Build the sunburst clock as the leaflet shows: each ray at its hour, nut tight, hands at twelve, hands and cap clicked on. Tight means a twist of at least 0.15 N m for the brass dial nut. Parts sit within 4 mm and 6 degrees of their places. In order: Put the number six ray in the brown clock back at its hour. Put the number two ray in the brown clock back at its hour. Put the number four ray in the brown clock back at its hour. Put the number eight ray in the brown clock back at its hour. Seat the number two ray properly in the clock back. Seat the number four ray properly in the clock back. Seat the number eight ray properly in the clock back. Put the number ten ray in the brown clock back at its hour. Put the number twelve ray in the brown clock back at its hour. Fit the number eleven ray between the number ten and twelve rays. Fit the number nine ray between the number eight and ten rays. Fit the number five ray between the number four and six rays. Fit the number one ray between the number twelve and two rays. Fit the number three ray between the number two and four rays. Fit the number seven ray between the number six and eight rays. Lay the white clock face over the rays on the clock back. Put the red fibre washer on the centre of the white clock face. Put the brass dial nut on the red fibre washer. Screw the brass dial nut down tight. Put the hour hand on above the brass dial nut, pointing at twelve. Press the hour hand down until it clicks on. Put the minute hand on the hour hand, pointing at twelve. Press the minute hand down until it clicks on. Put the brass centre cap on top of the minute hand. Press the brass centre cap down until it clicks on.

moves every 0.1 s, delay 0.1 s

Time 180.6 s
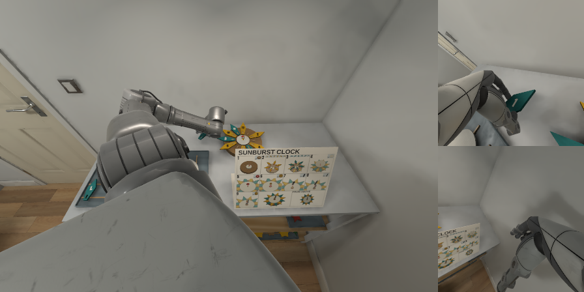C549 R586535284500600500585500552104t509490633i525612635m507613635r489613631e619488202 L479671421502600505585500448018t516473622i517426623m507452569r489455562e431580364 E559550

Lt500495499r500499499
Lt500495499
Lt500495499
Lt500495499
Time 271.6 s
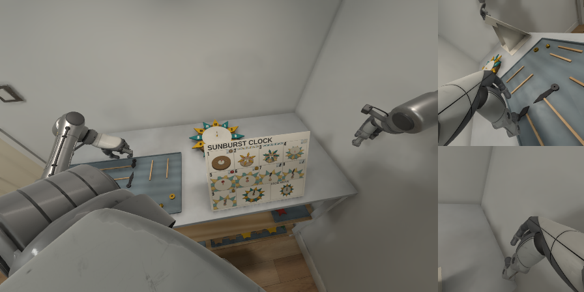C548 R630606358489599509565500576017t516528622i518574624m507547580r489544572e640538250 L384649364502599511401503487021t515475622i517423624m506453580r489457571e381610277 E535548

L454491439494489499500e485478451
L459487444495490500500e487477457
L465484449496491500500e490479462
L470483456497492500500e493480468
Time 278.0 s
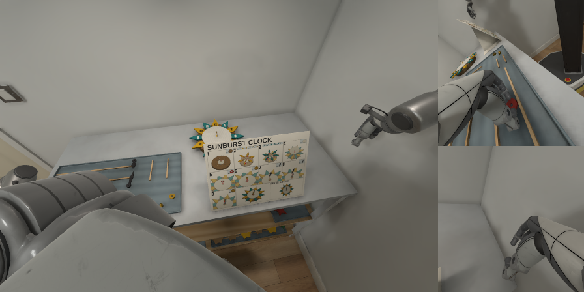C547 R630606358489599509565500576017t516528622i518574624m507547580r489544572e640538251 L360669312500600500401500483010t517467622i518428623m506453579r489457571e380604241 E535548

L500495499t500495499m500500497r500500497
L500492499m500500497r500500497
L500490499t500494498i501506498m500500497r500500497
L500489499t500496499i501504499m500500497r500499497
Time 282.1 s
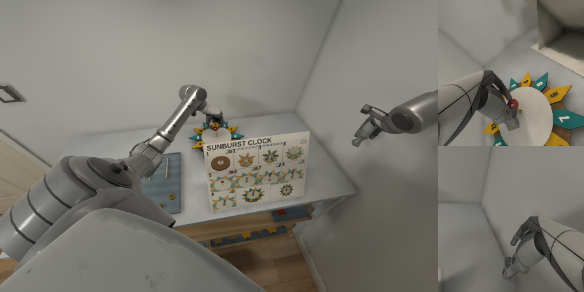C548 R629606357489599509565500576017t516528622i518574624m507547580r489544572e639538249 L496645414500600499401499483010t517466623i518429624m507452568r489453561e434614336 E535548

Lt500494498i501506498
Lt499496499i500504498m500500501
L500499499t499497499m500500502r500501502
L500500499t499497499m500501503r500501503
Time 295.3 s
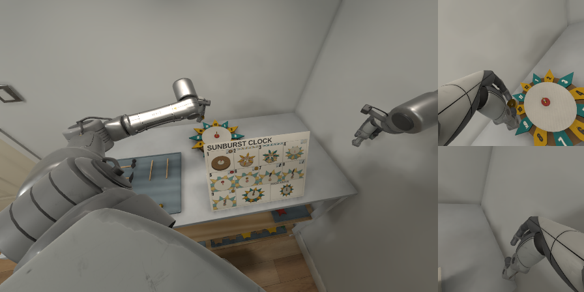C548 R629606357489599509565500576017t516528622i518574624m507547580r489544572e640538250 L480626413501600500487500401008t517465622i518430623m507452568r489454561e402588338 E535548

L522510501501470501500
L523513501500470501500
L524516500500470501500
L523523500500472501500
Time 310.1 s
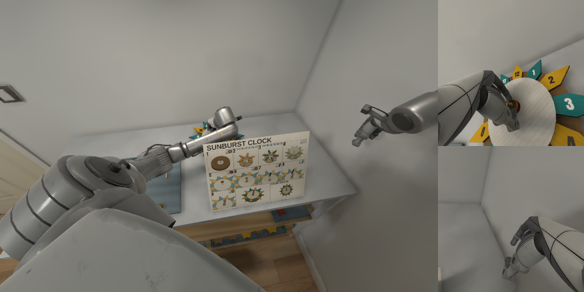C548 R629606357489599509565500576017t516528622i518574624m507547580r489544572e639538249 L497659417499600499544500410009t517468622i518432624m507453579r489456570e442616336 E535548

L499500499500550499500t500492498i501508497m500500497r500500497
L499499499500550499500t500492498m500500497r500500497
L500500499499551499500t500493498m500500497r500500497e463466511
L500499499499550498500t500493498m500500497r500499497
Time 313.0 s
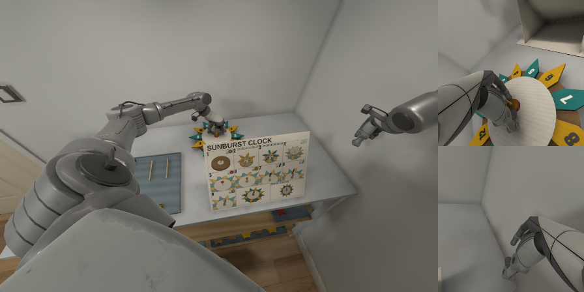C548 R629606357489599509565500576017t516528622i518574624m507547580r489544572e640538249 L497659418497600499400497496015t516470622i518428624m507451567r489454560e424583354 E535548

L502498497502457498500e477520480
L502498497502457499500m500500501r500500501e489542473
L501499497502453499500m500501506r500502505
L500498498502448499500r500503507
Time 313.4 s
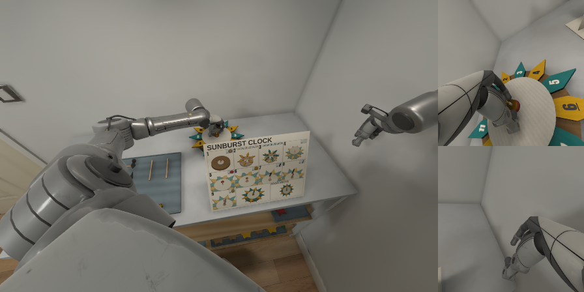C548 R629606357489599509565500576017t516528622i518574624m507547580r489544572e640538249 L497659417498600498423498436015t516471622i518428623m507451568r489454561e414590345 E535548

L501498498502445500500i500499501m500500506r500503507
L501499499502444501500t500501501m500500506r500501506
L501499499502444501500m500501506
L501499498502444501500
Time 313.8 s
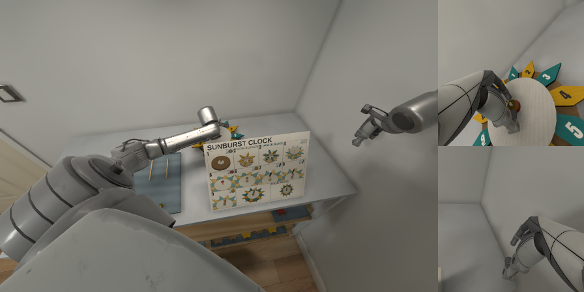C548 R629606357489599509565500576017t516528622i518574624m507547580r489544572e640538250 L497659418501600499495499400016t516471622i518427624m507452577r489457570e423609336 E535548

L501499498501444502500r500500501
L501499497500444502500m500500501
L502498497500451502500e563498508
L502498497500462503500
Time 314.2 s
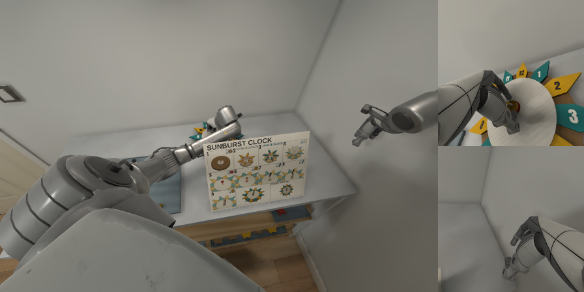C548 R629606357489599509565500576017t516528622i518574624m507547580r489544572e640538249 L497659417502600500570498428016t516472623i518427624m507453580r489457571e448619335 E535548

L500498498500476502500
L499498498500489502500
hold
hold
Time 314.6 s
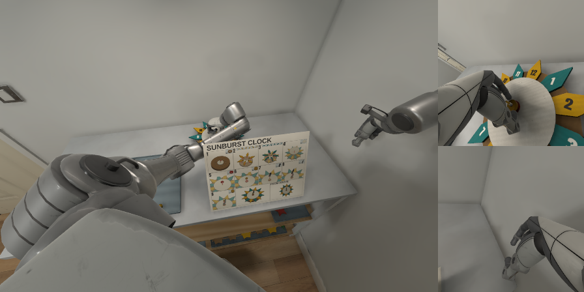C548 R629606357489599509565500576017t516528622i518574624m507547580r489544572e639538249 L497659417500600500588500453016t516472623i518427624m507453580r489457571e462617337 E535548

L500499499
L500499499501501500500t500496500i500504500
L500499499501502500500t501494500i501506500
L499499499500505500500
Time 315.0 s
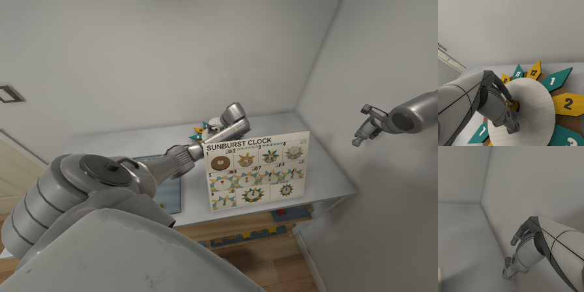C548 R629606357489599509565500576017t516528622i518574624m507547580r489544572e639538249 L497659417499600500588501452013t516470623i518429624m507453580r489457571e462617337 E535548

L499499499500508500500t500497499i500503499
L499499499500515500500t500495498i500505497m500500498r500499498
L499499499500524500500t500492497i501508496m500500496r500500497
L499499500500535499500t500492498r500500497e460500498
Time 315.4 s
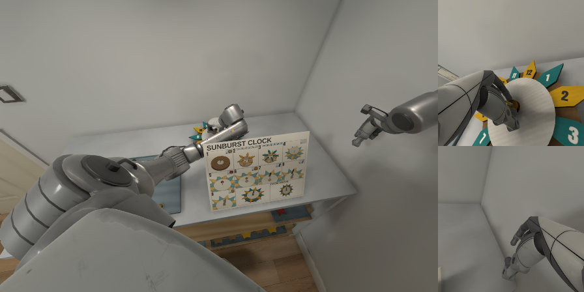C548 R629606357489599509565500576017t516528622i518574624m507547580r489544572e639538249 L497659417499600500577501437009t517467622i518432623m507453579r489456570e457618336 E535548

L499499500500546499500t500492498i501508497m500500497r500500497
L499499500500554499500t500492498m500500497r500500497
L499499500500556499500t500492498m500500497r500500497e441480502
L500499499500556499500t500492498m500500497r500499497
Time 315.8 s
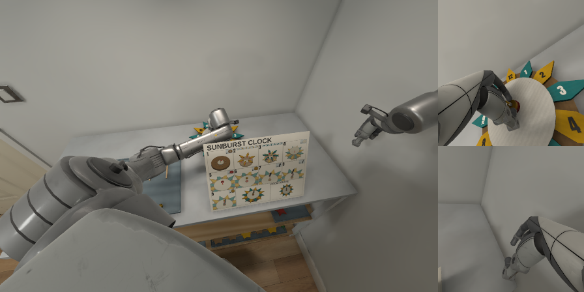C548 R629606357489599509565500576017t516528622i518574624m507547580r489544572e640538250 L497659418498600500517501402008t517467622i518432623m507453574r489457566e436617335 E535548

L500500499500556499500t500492498m500500497r500499497
L500499499500555498500
L500499499499553498500t500492498m500500497r500499498
L500499499499550499500
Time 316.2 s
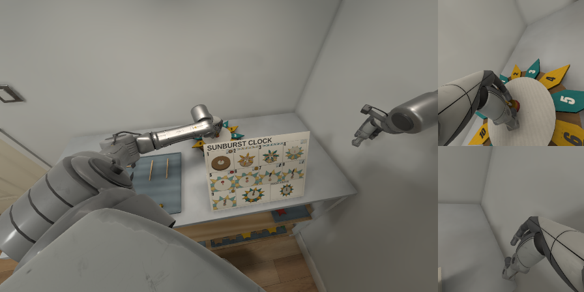C548 R629606357489599509565500576017t516528622i518574624m507547580r489544572e640538250 L497659418498600501439500421008t517466622i518432623m507453571r489456562e416602339 E535548

L500499499499545499500
L500499499499543499500t500492498m500499498r500499499
L500499499499544499500
L500499499499547499500
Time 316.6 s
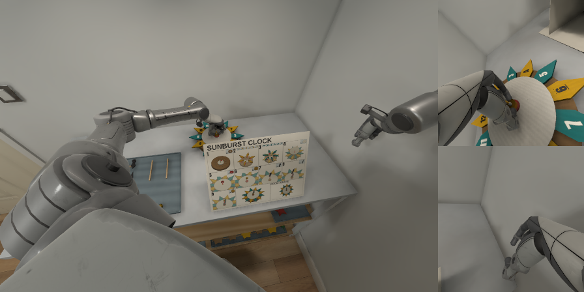C548 R629606357489599509565500576017t516528622i518574624m507547580r489544572e640538250 L497659418499600502403499478008t517466622i518432623m507452568r489454561e416585349 E535548

L501498498499547499500
L501498498499542500500t500493498m500499500
L501499498499535501500
L501499497499527501500t500493498
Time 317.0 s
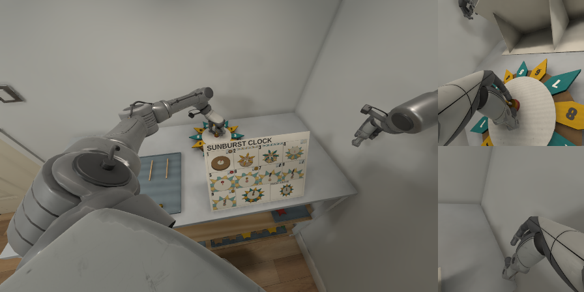C548 R629606357489599509565500576017t516528622i518574624m507547580r489544572e640538249 L497659418501600502409500541008t517466622i518431623m507452567r489454561e433584356 E535548

L500498497499517501500t500493498
L500498497499508501500t500493498
Lt500493498
Lt500492498
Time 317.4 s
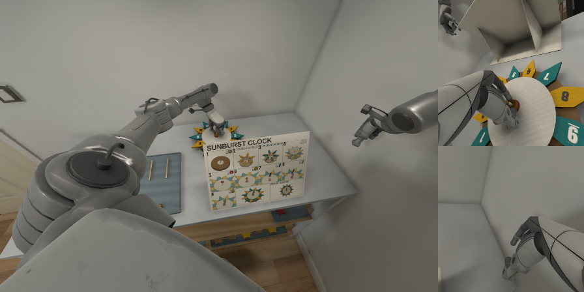C548 R629606357489599509565500576017t516528622i518574624m507547580r489544572e639538249 L497659417501600501420500560009t517466622i518432623m507451567r489454561e445583359 E535548

Lt500493498
L500499498500499500500t500496499i501504499
L500498499500497500500t500499500i500501500
L500498499501492500500t500501500i500499500
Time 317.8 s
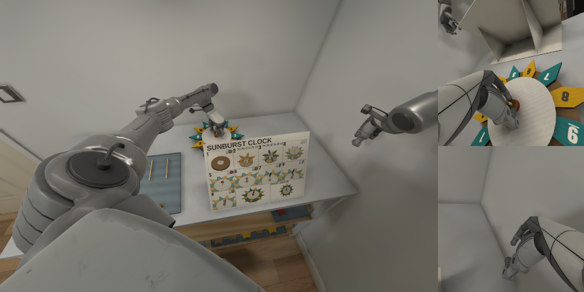C548 R629606357489599509565500576017t516528622i518574624m507547580r489544572e640538249 L497659418501600500419500559009t517466622i518432623m507451567r489454561e446583359 E535548

L500498499501485500500
L499499499500475500500t500501500i500499500
L498499499500464500500t500501500
L498498498501457499500t500503500i500498500e451500485
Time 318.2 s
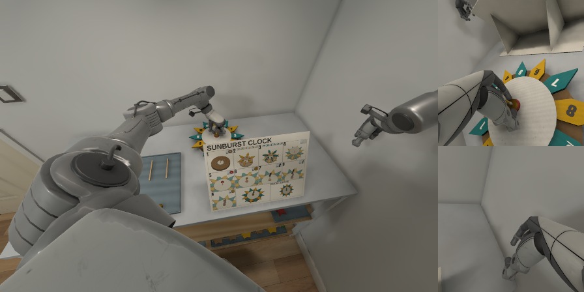C548 R629606357489599509565500576017t516528622i518574624m507547580r489544572e640538249 L497659418499600500406499533012t517468622i518429624m507451567r489454561e436584357 E535548

L499498498501455499500i500498499
L500499497500456499500
L501499497501457498500m500500501r500500501e477517481
L502499497501457498500m500501506r500502505e488541472
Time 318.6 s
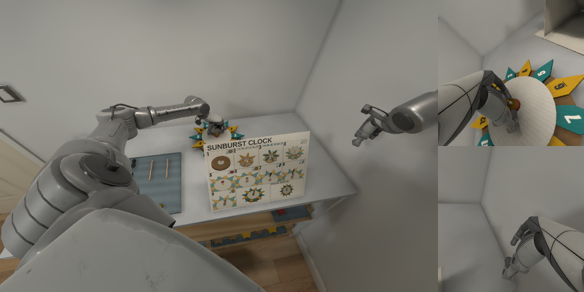C548 R629606357489599509565500576017t516528622i518574624m507547580r489544572e640538249 L497659418498600499405498468015t516471622i518427623m507451568r489454561e418583351 E535548

L501499497501455499500t500501500i500500501m500502508r500501506
L500499498502449500500m500502508r500501506e513550473
L500499499502445500500m500500506r500501505
L500499499502444500500m500500504r500501504
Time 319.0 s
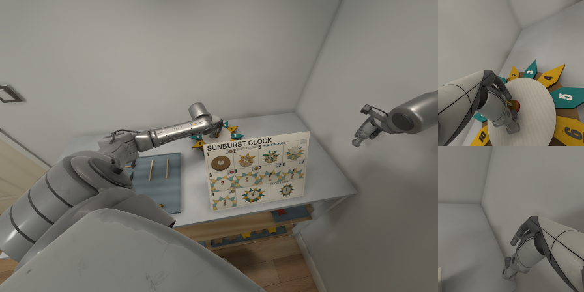C548 R629606357489599509565500576017t516528622i518574624m507547580r489544572e640538249 L497659418500600499450499413015t516471622i518427624m507453577r489455568e416601339 E535548

L501499499502444501500
L501499498501444501500
L501499498500444502500m500500501r500500501e564517502
L501499497500444502500
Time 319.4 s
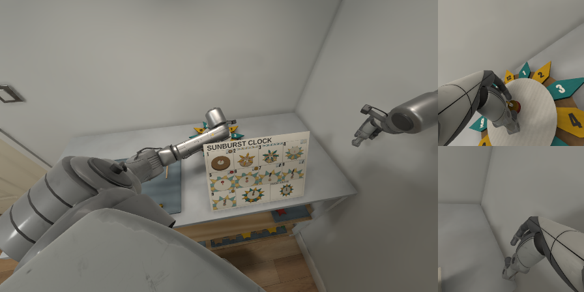C548 R629606357489599509565500576017t516528622i518574624m507547580r489544572e640538250 L496659418502600500531499405015t516472622i518427624m507453579r489456571e434617333 E535548

L502499497500449502500
L502499497500460502500
L501499497500473502500
L500499498500486502500
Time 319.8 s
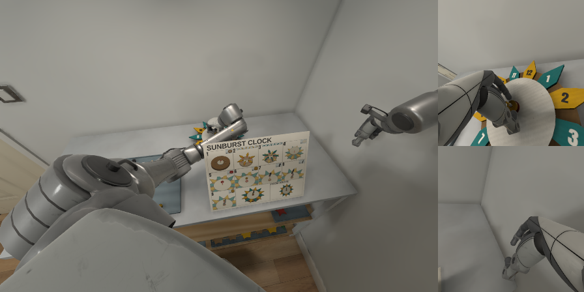C548 R629606357489599509565500576017t516528622i518574624m507547580r489544572e639538249 L497659417502600501584499445016t516472622i518427624m507453580r489456571e458619335 E535548

hold
L500498499
hold
Lt501497500i500503500
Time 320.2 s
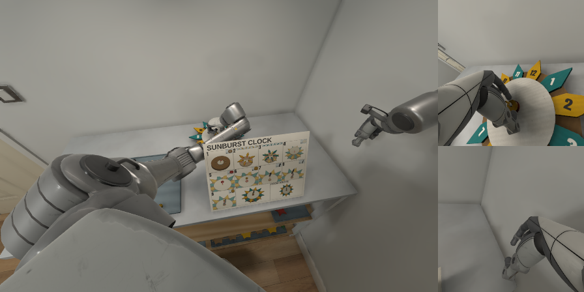C548 R629606357489599509565500576017t516528622i518574624m507547580r489544572e640538249 L497659417500600501588500452016t516472622i518427624m507453580r489456571e463618336 E535548

L499499499500502500500t501495500i500505500
L499498499500505500500i500505500
L499498499500507500500t500499500i500501500
L499499499500513500500t500497499i501503498m500500499r500500499e486499502
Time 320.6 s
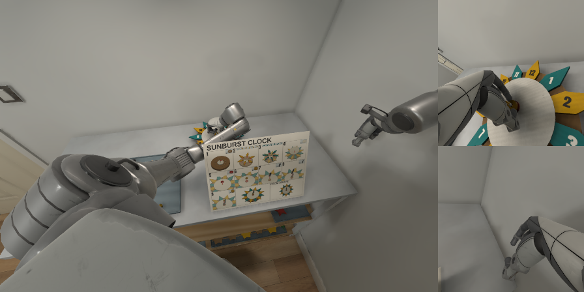C548 R629606357489599509565500576017t516528622i518574624m507547580r489544572e639538249 L497659417500600501585500447010t517468622i518431624m507453580r489456571e462618335 E535548

L499499499500522500500t500494498i501506497m500500497r500500497
L499499499500533499500t500492498i501508497m500500496
L499500500500544499500t500493498r500500497
L499500500500552499500t500492498i501507498m500500497r500500497e442491499
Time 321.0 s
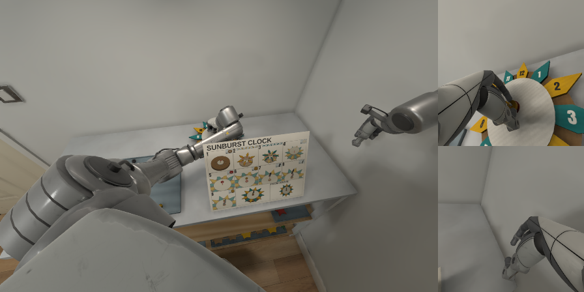C548 R629606357489599509565500576017t516528622i518574624m507547580r489544572e639538249 L497659417500600500558500419008t517467622i518433623m507453577r489456569e451619334 E535548

L499500499499556499500t500492498m500500497r500500497
L499500499499556499500t500492498m500500497r500500497
L499500500499556498500t500492498m500500497r500499497
L499500500499555498500e461460516
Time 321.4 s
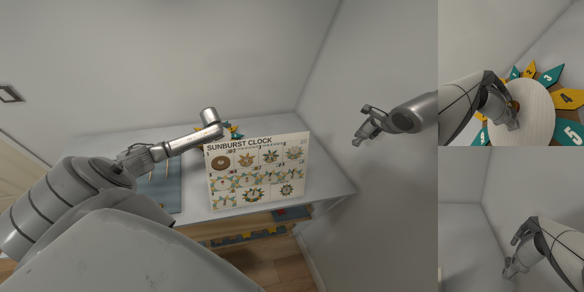C548 R629606357489599509565500576017t516528622i518574624m507547580r489544572e640538250 L497659418499600499479499402008t517467622i518433623m507453573r489456565e427613335 E535548

L500500499500553498500t500492498m500500497r500499497
L500500499499551498500
L499500500499548498500t500492498m500499497r500499498
L499500500499546498500
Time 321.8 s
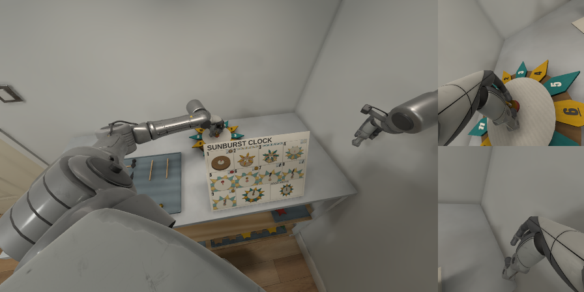C548 R629606357489599509565500576017t516528622i518574624m507547580r489544572e640538250 L497659418498600499416498446008t517467622i518433623m507453570r489455561e415595343 E535548

L499500500499548499500
L500500500499551499500
L501499499498548499500
L501499499498543500500
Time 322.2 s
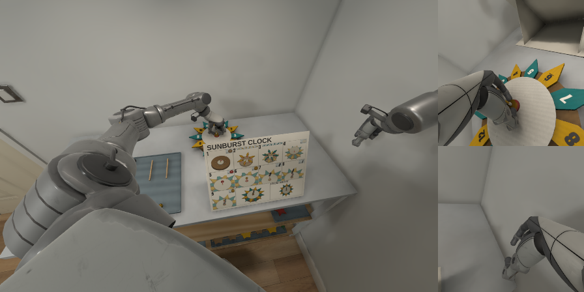C548 R629606358489599509565500576017t516528622i518574624m507547580r489544572e640538250 L497659418499600500401499515008t517466621i518432623m507452568r489454561e425587353 E535548

L501499499499534500500
L501499498499525500500
L500499498500515501500
L500499498500507501500
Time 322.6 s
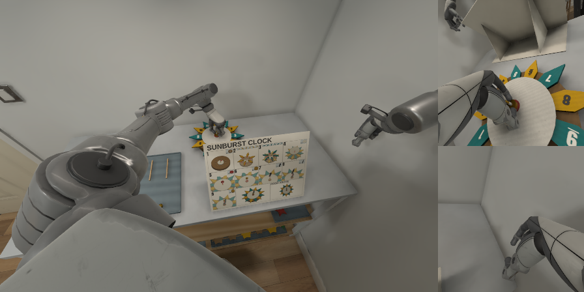C548 R629606357489599509565500576017t516528622i518574624m507547580r489544572e640538250 L497659418500600499418500557008t517466622i518432623m507452568r489454561e445584359 E535548

hold
hold
hold
L500499498500498500500t500495499i501506498m500499500
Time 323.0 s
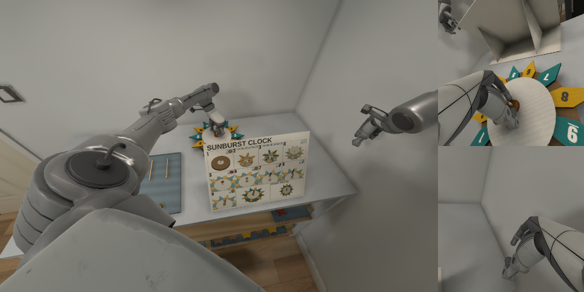C548 R629606357489599509565500576017t516528622i518574624m507547580r489544572e640538249 L497659418499600499420500560008t517466622i518432623m507452568r489454561e449584360 E535548

L500499499500494500500t500499500i500502500m500499500
L499499499500487500500t500501500i500499500m500501500
L499499499500479500500m500501500
L499499499501468500500t500501500i500499500
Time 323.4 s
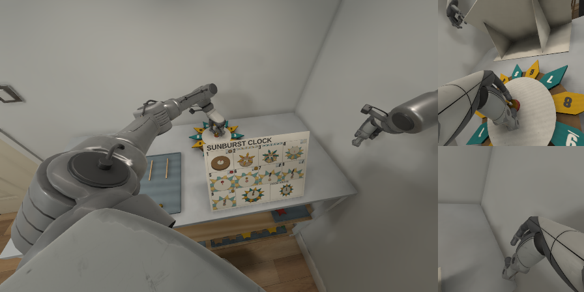C548 R629606357489599509565500576017t516528622i518574624m507547580r489544572e639538249 L497659418499600499413500549010t517467622i518430624m507452568r489454561e444584358 E535548

L499499498501458500500t500501500
L498499497501453500500t500503500i500498500e451503482
L499499497502452499500i500498499
L501498496502453498500e472524474
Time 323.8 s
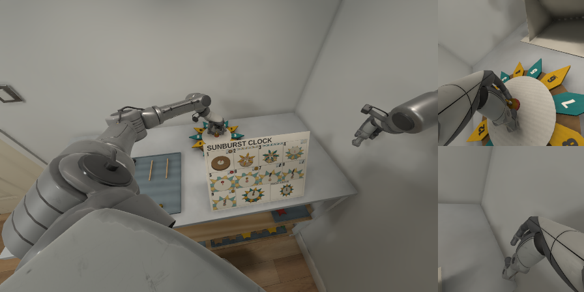C548 R629606357489599509565500576017t516528622i518574624m507547580r489544572e640538249 L497659418497600499401497488013t516469622i518428624m507452568r489454561e424587352 E535548

L502498497502452498500e488545468
L501499498502449499500m500500503r500501503
L501499498502445500500t500501500m500500506r500501506
L501499499502443500500m500500506r500502507
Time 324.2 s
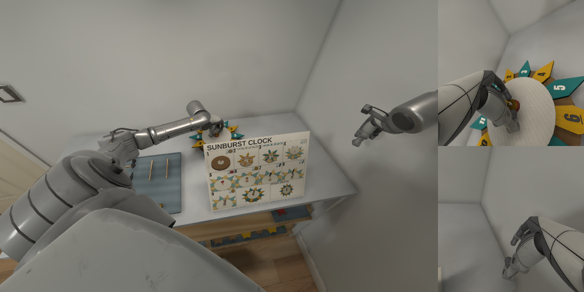C548 R629606357489599509565500576017t516528622i518574624m507547580r489544572e640538249 L497659418499600498435498424015t516470622i518427623m507453570r489455562e416600340 E535548

L501499499502442501500m500500507r500501506
L501499498502447501500m499500506r500501504
L501499498501458501500r500500503
L501499498501472502500m500500502
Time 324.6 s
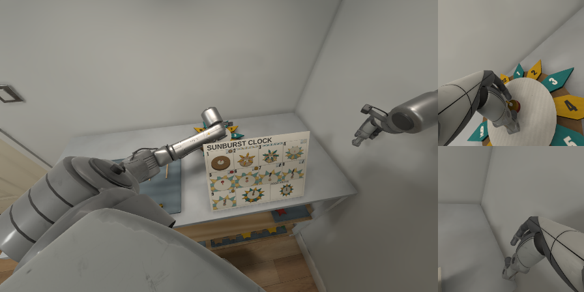C548 R629606357489599509565500576017t516528622i518574624m507547580r489544572e640538250 L497659418501600499510499400015t516471622i518427623m507453579r489457570e431617332 E535548

L500499498501486502500
hold
hold
hold
